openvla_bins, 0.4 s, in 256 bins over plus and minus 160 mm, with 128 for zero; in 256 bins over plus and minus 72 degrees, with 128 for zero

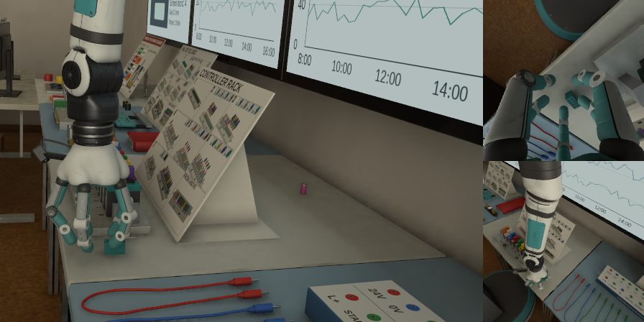R -230 116 909, -5 97 24, 96 -2 26, 53, tips 0 -34 147, 33 -11 147, 20 28 147, -20 28 146, -33 -11 147. Base. Camera 1160, 9 -97 -24

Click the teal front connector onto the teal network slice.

130 117 126 130 103 122 79 128 129 128 128 128 128 127 128 128 128 127 128 128 128 128 128 128 128
